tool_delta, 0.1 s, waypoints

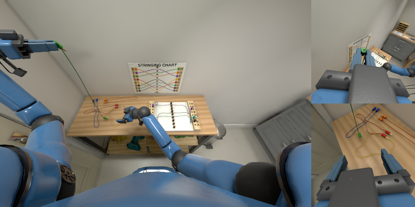R -239 646 384, -77 58 27, 33 1 94, 94. L -404 186 429, 80 21 57, 58 0 -81, 14. Base. Camera 1597, 0 80 60, 100 0 0

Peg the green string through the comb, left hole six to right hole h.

R500500499 L487500503500499500486 B501500500
